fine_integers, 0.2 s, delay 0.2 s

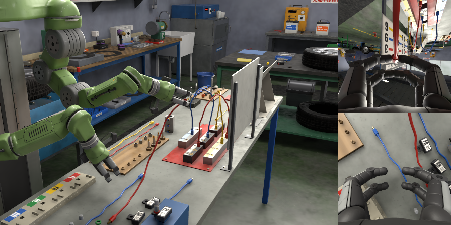R 355 69 92, 21 36 -91, 87 -50 0, 27, tips 19 -21 131, 18 22 131, -18 22 130, -18 -22 131. L 521 347 325, 47 79 -40, -86 52 0, 9, tips 18 13 131, 18 -12 131, -18 -6 129, -18 5 129. Base. Camera 1041 -819 720, -43 84 -34, 89 46 1
35534,6886,9188,-24946,-14428,-5412,2707,1868,-2131,13050,1842,2176,13055,-1842,2207,13022,-1842,-2187,13051,52126,34650,32476,-10033,17752,6596,909,1825,1308,13073,1842,-1201,13062,-1842,-553,12894,-1842,463,12926,0,0,0

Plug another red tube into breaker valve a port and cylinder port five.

35866,11660,8651,-24347,-14704,-5865,2690,1818,-2174,13027,1842,2159,13054,-1842,2257,13031,-1842,-2177,13058,54329,36579,41575,-7884,17563,5751,0,1881,113,12273,1842,796,11780,-1842,1046,11804,-1842,-1135,11837,3,12,0
